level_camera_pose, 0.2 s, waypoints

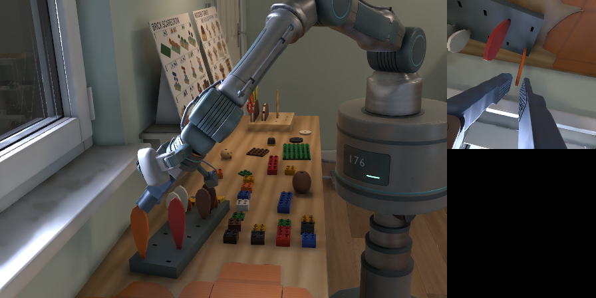R -171 407 907, -61 77 21, -33 0 -94, 19. Base. Camera 569, -1 31 95, 100 4 0
R457602477439577521467500406019 B500500500

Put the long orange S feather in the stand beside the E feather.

R454606478 B501500500
